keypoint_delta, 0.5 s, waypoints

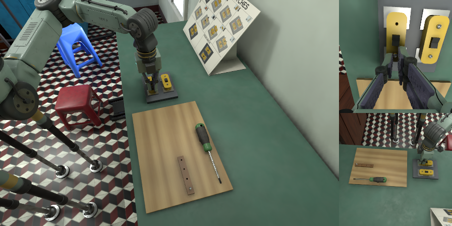R -80 496 498, 1 100 0, 96 -1 28, 9. Camera 552, -2 81 59, 100 2 0

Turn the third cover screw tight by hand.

R494500501512500521489500480
